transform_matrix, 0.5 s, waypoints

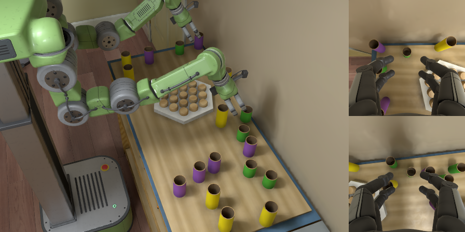R 666 -278 208, 46 -4 -89, -8 -100 0, 56, tips 18 -36 147, 18 36 147, -18 36 147, -18 -36 147. L 671 193 210, 47 -1 -88, -3 -100 0, 56, tips 18 36 147, 18 -36 147, -18 -36 147, -18 36 147. Base. Camera 146 -1099 1165, 22 64 -74, 95 -32 0
right matrix: 0.882 -0.083 0.464 0.666 -0.076 -0.997 -0.036 -0.278 0.465 -0.004 -0.885 0.208; gripper: 0.056; thumb: 0.018 -0.036 0.147; index: 0.018 0.036 0.147; middle: -0.018 0.036 0.147; ring: -0.018 -0.036 0.147
left matrix: 0.882 -0.025 0.471 0.671 -0.021 -1.000 -0.014 0.193 0.471 0.002 -0.882 0.210; gripper: 0.056; thumb: 0.018 0.036 0.147; index: 0.018 -0.036 0.147; middle: -0.018 -0.036 0.147; ring: -0.018 0.036 0.147
base: 0.000 0.000 0.000

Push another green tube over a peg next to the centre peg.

right matrix: 0.868 -0.188 0.459 0.657 -0.168 -0.982 -0.084 -0.448 0.466 -0.004 -0.885 0.135
left matrix: 0.878 0.106 0.466 0.655 0.094 -0.994 0.050 0.315 0.468 0.000 -0.883 0.132; thumb: 0.018 0.037 0.147
